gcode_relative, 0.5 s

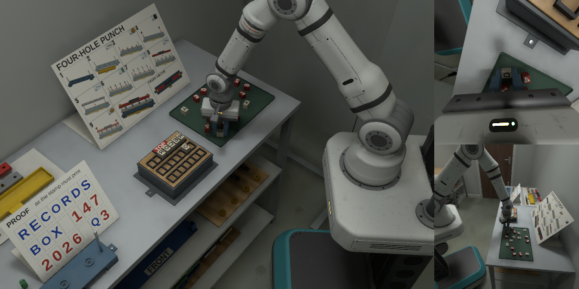R 477 -204 793, 0 -1 -100, 100 -7 0, 21. Base. Camera 440 863 1948, 3 -66 -75, -100 -5 1

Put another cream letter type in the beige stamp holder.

G91 G1 X32.9 Y27.4 Z73.6 A1.7 B0.1 C-6.0 S0.0
